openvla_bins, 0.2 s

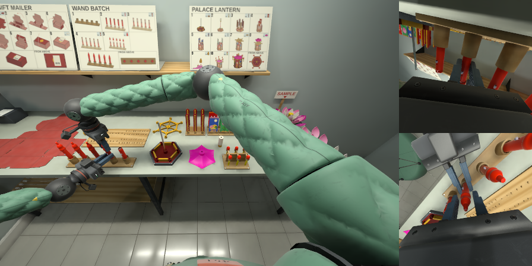R -459 69 646, -1 75 66, -86 -34 37, 33. L -462 113 679, 40 -53 75, -92 -27 29, 18. Base. Camera 613, 1 -75 -67

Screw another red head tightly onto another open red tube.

127 128 128 128 65 72 77 128 128 128 128 128 128 0 128 128 128
